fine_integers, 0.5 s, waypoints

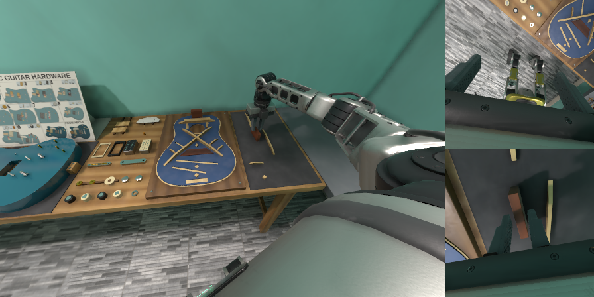R 501 -461 55, 0 0 -100, -29 -96 0, 25. L 458 159 497, 0 0 -100, 0 -100 0, 110. Base. Head -31 46. Camera 109 -41 492, 59 -35 -72, -51 -86 0
50094,-46057,5508,31050,-4604,1,2481,45821,15897,49664,31415,1,15,11000,0,0,0,-5389,8097

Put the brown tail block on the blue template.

50089,-46078,3421,31059,-4605,1,2481,45826,15892,49659,31415,0,11,11000,-2,0,0,-5372,8077
